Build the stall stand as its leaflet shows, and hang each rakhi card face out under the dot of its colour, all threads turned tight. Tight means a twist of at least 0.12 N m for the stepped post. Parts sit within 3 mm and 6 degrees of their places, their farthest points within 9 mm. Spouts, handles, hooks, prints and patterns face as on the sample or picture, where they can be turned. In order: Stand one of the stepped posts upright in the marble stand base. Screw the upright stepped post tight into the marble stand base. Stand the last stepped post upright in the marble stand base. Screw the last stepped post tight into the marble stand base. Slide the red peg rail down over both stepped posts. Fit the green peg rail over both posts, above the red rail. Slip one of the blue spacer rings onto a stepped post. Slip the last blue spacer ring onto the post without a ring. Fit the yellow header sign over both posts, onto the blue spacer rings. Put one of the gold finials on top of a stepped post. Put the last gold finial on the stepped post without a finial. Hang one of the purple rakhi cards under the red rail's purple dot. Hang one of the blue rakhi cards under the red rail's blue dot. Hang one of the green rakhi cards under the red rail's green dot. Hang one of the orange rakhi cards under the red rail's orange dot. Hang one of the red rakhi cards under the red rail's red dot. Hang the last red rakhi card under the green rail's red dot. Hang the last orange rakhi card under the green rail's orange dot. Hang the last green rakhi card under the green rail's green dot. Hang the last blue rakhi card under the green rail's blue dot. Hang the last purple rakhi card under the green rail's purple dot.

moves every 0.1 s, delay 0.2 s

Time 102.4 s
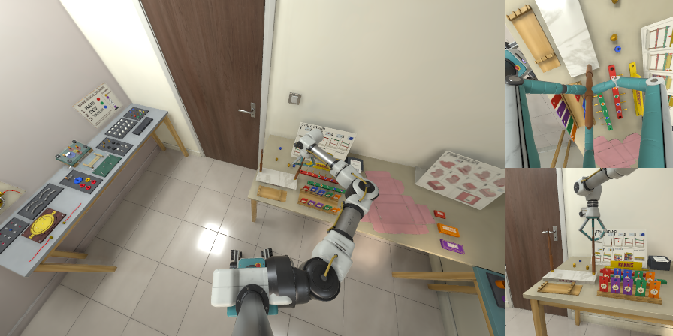C558 R586746406500600499595500533011t500489666i511506666m491506666e612660318

R498498499501572500500
R499497498501561500500t500502499i496497498m502497499
R499498498501542500500t500499500i499500500m500499500
R500498498500509500500t500499500i500501500m499500500
R499498499500474500500t500498500i501501500m498501500
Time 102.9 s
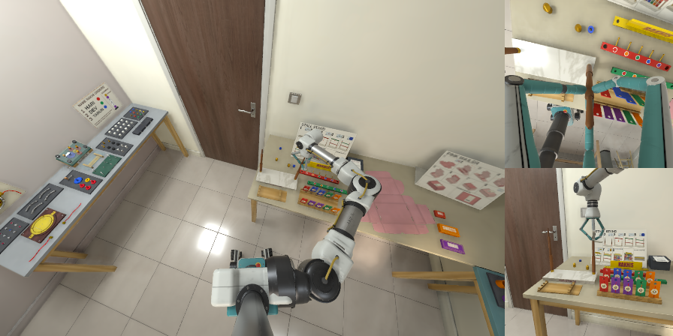C558 R586746406500600500581500441011t500489666i511506666m491506666e611653319

R499498499500448500500t500498500i501501500m498501500
R499498499500434500500t500497500i502501500m497502500
R500498498500430500500i502501500
R499499498500429500500m498501500
R499499498500428500500t500499500m498500500
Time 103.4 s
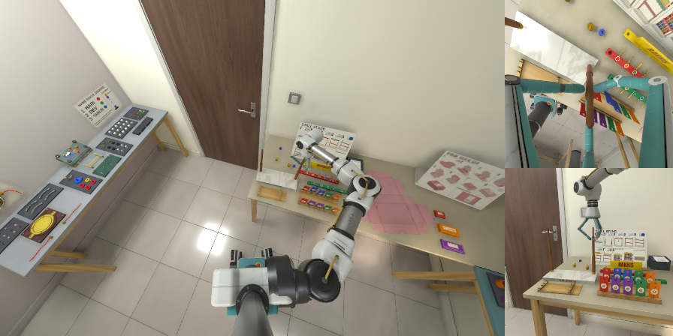C558 R586746406500600500599500485018t500485667i513508667m488508666e612654319

R499498499500428500500m498500501
R499498499500428500500t500499501
R499499499500428500500
R499499499500428500500i500500501
R499498499500428500500
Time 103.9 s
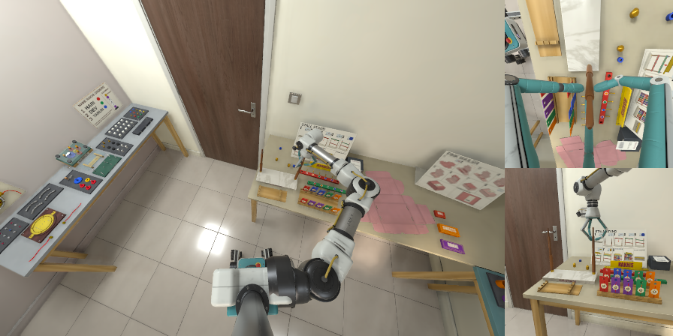C558 R586746406500600499564500577021t500483667i515509667m485509667e612657319

R499498499500428500500
R499499498500428500500
R499499498500429500500
R499498499500429500500
R499498499500428500500
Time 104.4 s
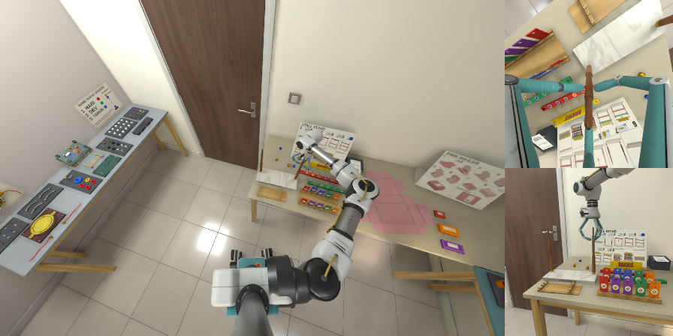C558 R586746406500600500458500591022t500483668i515509668m485509667e612659318

R499499499500428500500e495473506
R499499498500428500500
R500497499500429500500
R500498498500429500500
R499498499500428500500
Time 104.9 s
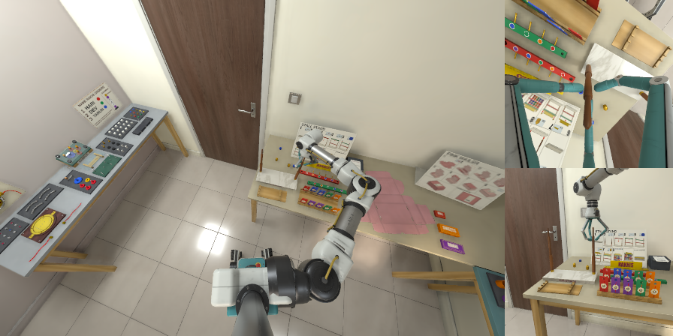C558 R586746406500600500402500521022t500483668i515509668m485509667e612654319

R499498499500428500500
R499498498500428500500
R499499498500428500500
R499499498500428500500
R499499499500428500500e497489504
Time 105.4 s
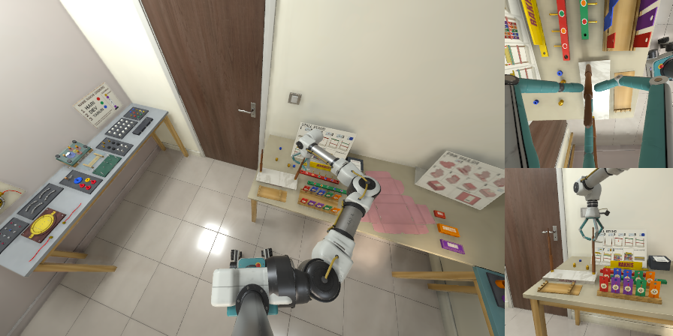C558 R586746406500600500431500428022t500483668i515509668m485509667e612655319

R499499499500428500500
R499497499500440500500t500505500i495497500m504498500
R499498498500460500500
R499498499500480500500t500505500m504498500
Rt500501499i499499499m500500499
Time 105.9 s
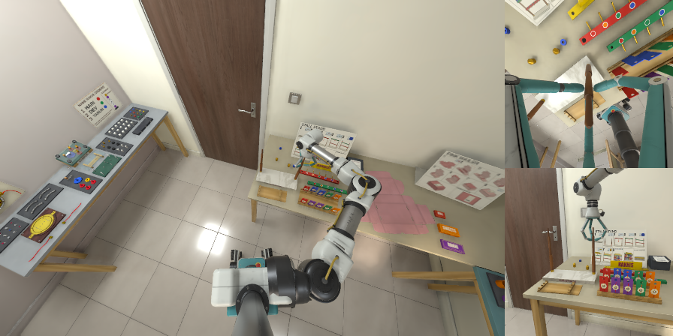C558 R586746406500600499520499402017t500486668i512507668m487508667e612653319

Rt500503497i497498497m502498498
Rt500505496i494496495m505497496
Rt500506496
Rt500506497i493495496m506497497
Rt500504499i495496498m504498499
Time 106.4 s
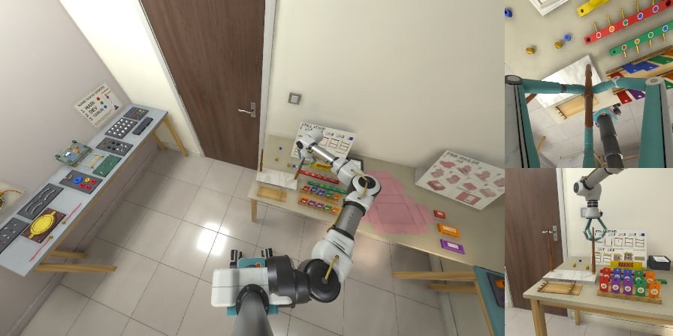C558 R586746406500600499531499405011t500488666i510506667m490506665e611653319

hold
R498497498
R498497498t500504498
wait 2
R499497498501522500500
R499497498501545500500t500505497i494496496m505497497
R499497498500563500500t500506497i493495496
R499497499500569500500t500507496i492495495m505496496
